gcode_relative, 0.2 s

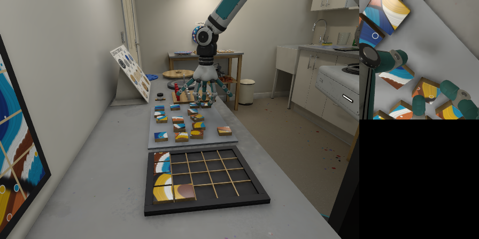R 561 -126 71, 3 1 -100, -15 99 1, 56, tips 0 -36 147, 113 -36 129, 21 29 146, -21 29 147, -113 -36 129. Camera 451 714 364, 23 -88 -41, -97 -24 -4

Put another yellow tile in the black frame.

G91 G1 X2.9 Y-48.0 Z-3.5 A-0.2 B1.1 C7.9 S56.3
